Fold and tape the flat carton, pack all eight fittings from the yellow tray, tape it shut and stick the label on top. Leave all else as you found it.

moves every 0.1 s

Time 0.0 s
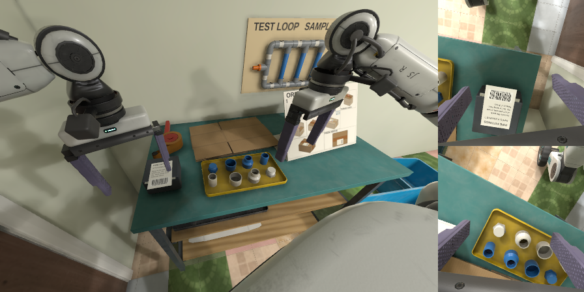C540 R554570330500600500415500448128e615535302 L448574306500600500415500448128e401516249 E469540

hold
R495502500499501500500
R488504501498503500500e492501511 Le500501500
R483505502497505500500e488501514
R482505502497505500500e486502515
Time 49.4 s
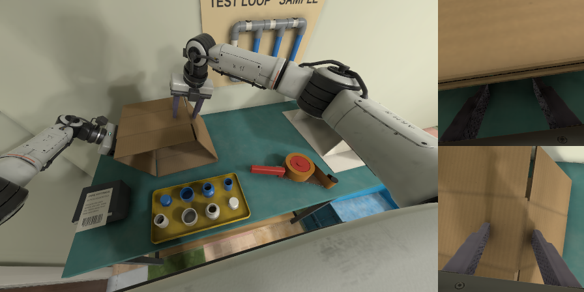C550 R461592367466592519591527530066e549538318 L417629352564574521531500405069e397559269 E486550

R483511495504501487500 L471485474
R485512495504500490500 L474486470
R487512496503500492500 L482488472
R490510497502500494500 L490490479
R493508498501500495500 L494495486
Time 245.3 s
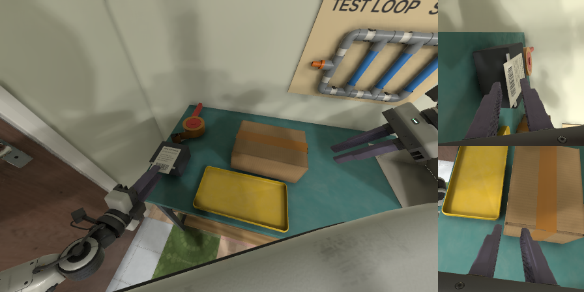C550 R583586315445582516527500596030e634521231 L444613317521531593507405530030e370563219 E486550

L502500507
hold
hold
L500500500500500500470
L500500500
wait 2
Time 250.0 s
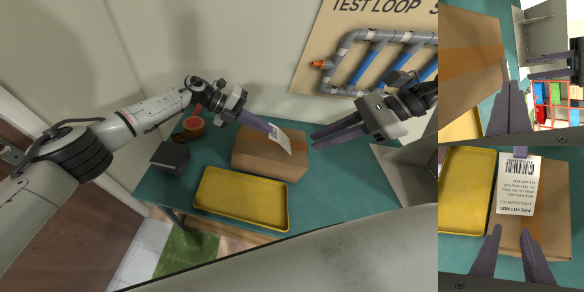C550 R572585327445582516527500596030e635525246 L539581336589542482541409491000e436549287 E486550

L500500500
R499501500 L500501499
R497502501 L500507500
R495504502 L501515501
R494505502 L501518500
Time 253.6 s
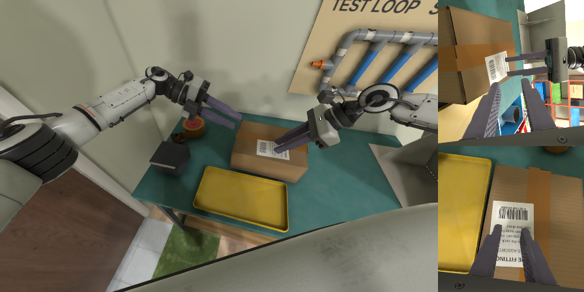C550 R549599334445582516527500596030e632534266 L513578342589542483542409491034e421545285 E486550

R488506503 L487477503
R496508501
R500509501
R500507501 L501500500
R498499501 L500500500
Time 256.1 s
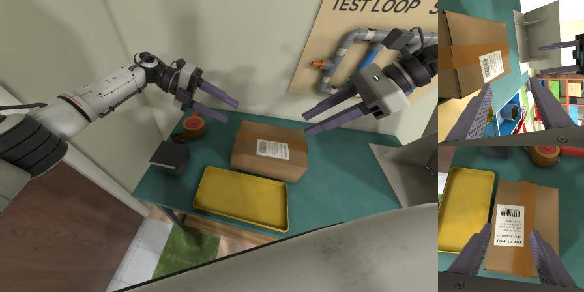C550 R560570331445582516527499596060e634529256 L508570343589542482541409491060e421542285 E486550

hold
R522503499500508500484
R545505498501516501500
R553505497502519502500e502488449
R553506497502519501500e499493453
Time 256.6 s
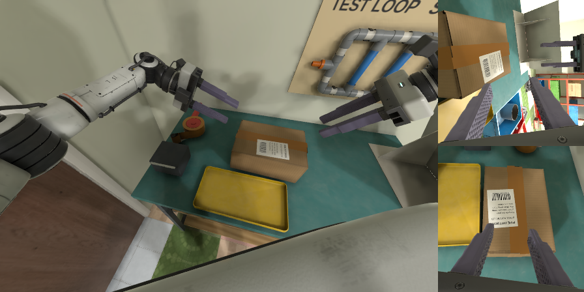C550 R576572330447581527545499589044e635525241 L508570343589542482541409491060e421542285 E486550

R552505497502518500500e496493460
R552504497501518499500
R551503496501519498500
R549501495501519497500
R546499494500518496500
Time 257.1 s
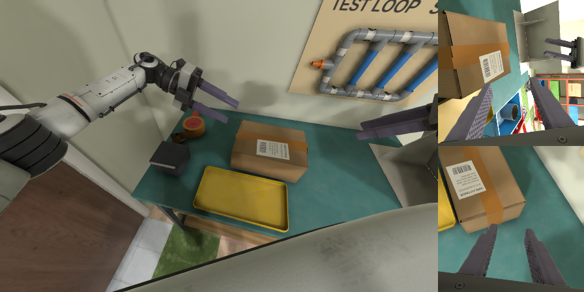C550 R604574328462580546573496568044e632521222 L508570343589542482541409491060e421542285 E486550

R541498493499517495500
R526498496499511496500
hold
hold
hold
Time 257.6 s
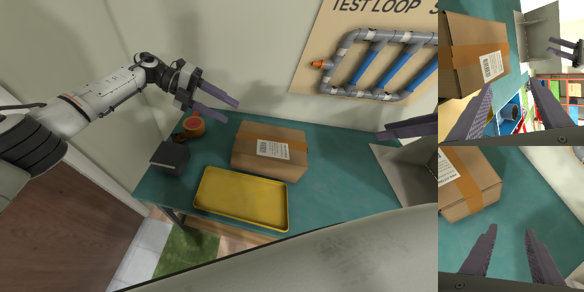C550 R615573327474582551583493555044e630518217 L508570343589542482541409491060e421542285 E486550

R517497496500507497500e497498493
R534495492499514494500
R540493490499517493500
R539492490498517492500
R537491490497517491500
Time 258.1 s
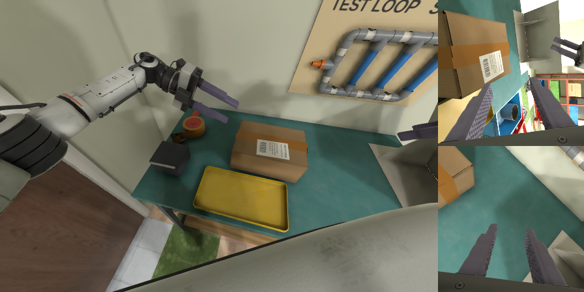C550 R631570323494585553592485535044e627512213 L508570343589542482541409491060e421542285 E486550

R535490490497517491500
R534490489497516491500
R534489488497516491500e493483500
R534489487497516490500e493483502
R533489487497516490500e494483505
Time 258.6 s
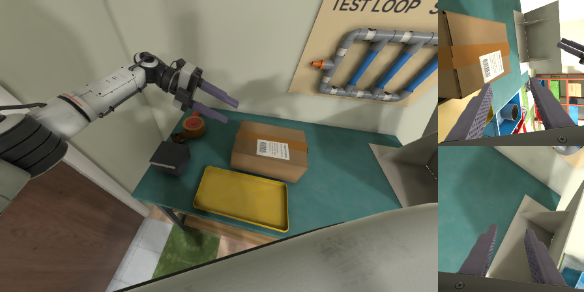C550 R650565317525586545595469506044e623502212 L508570343589542482541409491060e421542285 E486550

R533489487497516490500e499492506
R533488487497516491500e502497508
R533488487497516491500e500492511
R531489488497515491500e498488512
R518493493498509494500
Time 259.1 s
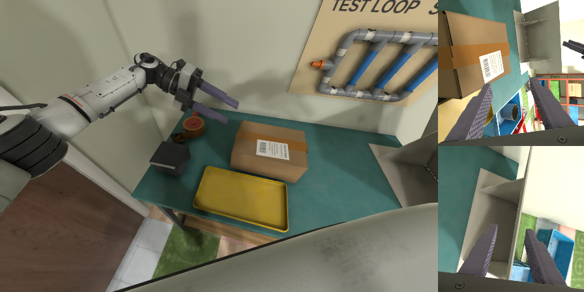C550 R667559311548582531588455483044e622497217 L508570343589542482541409491060e421542285 E486550

R506498497
R501500500500501499500
R500500500
hold
R501502500
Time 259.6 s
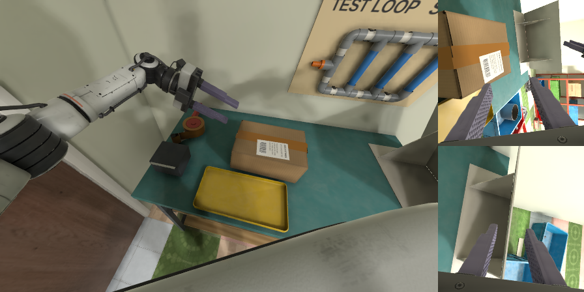C550 R670558309553580526584451479044e622496218 L508570343589542482541409491060e421542285 E486550

R509514502502498500500
R517526504504497499500
R518528505504498499500
R516524505
R513519505501499500500
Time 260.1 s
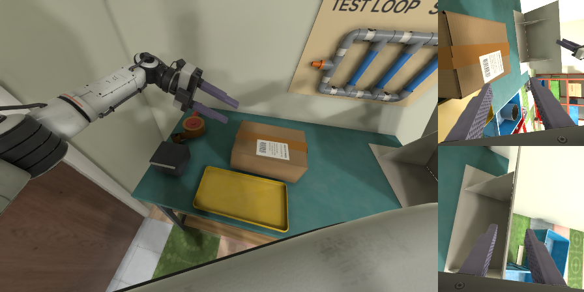C550 R677569311553579532585451479044e625501218 L508570343589542482541409491060e421542285 E486550

R509514505
R505507502
R502502501
R500500500
R500500500500500500460
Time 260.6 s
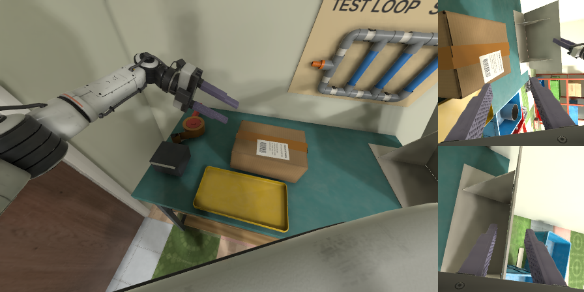C550 R680573313553579532585451479044e626502220 L508570343589542482541409491060e421542285 E486550

R500500500500500500460
R500500500500500500460
R500500500500500500462
hold
hold
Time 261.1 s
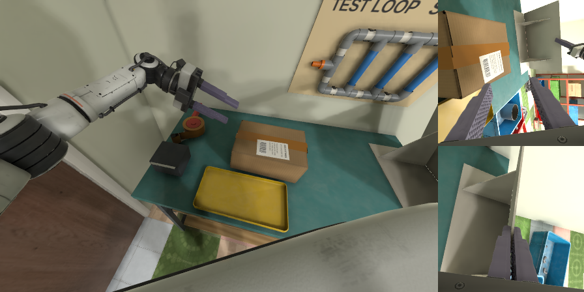C550 R680573313553578532585451479003e626502220 L508570343589542482541409491060e421542285 E486550

hold
hold
R500499500
R500493500
R500486500
R500476500
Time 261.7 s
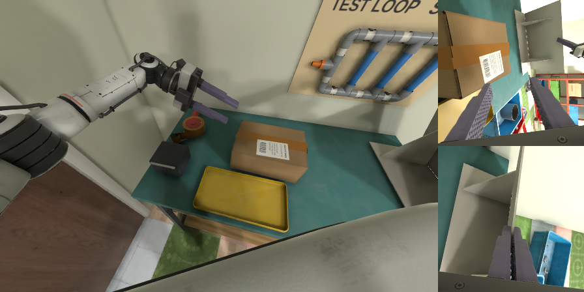C550 R680569313552579532585452480003e626502220 L508570343589542482541409491060e420542285 E486550

R499469499501500498500
R498466499501501498500
R494469499501503499500
R481478496500508499500e495491500
R467488493500513499500e495490502
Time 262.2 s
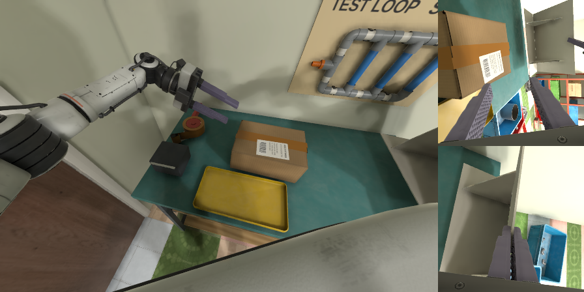C550 R674555311556579527583451472003e623497219 L508570343589542482541409491060e420542285 E486550

R460495491501516499500e500497505
R459499490501517499500e502498510
R462500492501517500500
R465500495500517500500
R470500499500518500500
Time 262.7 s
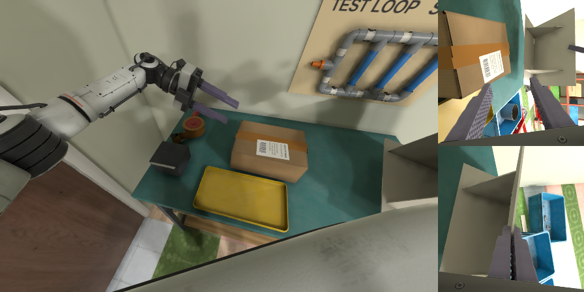C550 R653554307562578507568451446003e623494226 L508570343589542482541409491060e421542285 E486550

R475501502500518500500e500491534
R479500506500517500500e498492535
R483499508500517499500e498495536
R486500510501517499500e495493537
R489500512501517499500e489488537
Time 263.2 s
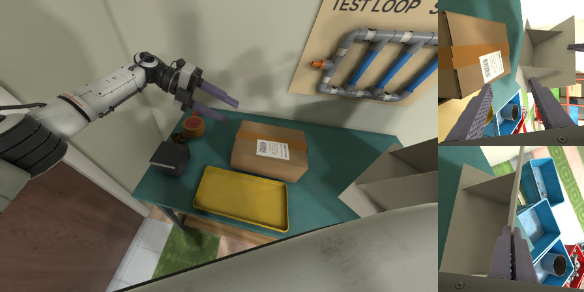C550 R643554311560579486546452425003e622490246 L508570343589542482541409491060e420542285 E486550

R492499514500517499500e484486538
R494499517500516499500e485492538
R495500519500516499500e487498537
R497500518500517499500
R497499518501517499500
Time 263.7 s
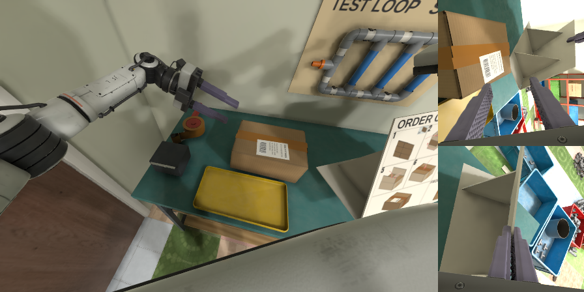C550 R640554320552578466518451415003e614487268 L508570343589542482542409491060e420542285 E486550

R497499519501516499500
R496499520500516499500
R496502519500516499500
R497510515500512499500
R499518509500508499500
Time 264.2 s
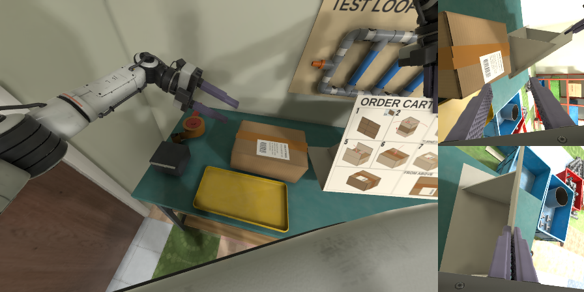C550 R638558329540579453493451413003e605491286 L508570343589542482542409491060e421542285 E486550

R500524505500504499500
R500526501
R499525500
R500522499
R500516499
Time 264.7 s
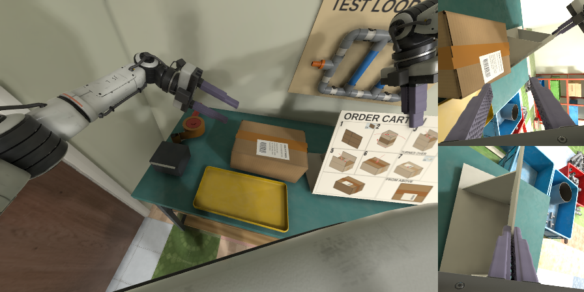C550 R638571330540579452491452413003e606497290 L508570343589542482541409491060e421542285 E486550

R500510500
R499504500
hold
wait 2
R500501500500500500533
hold
